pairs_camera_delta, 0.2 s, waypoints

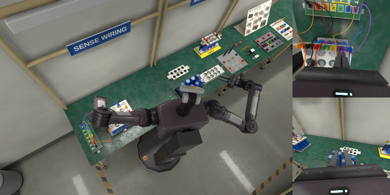R 607 -163 1430, -80 -36 49, 56 -74 38, 18. L -347 140 1430, -7 42 91, -53 -78 32, 3. Base. Camera 1560, 7 -42 -91

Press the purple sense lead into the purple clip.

R: position x=+0 y=+0 z=+0 | L: position x=-1 y=+0 z=+22 rotation rx=-0.3 ry=+0.0 rz=+0.0 grip=+13 | base forward=+0 left=+0 turn_left=+0.0
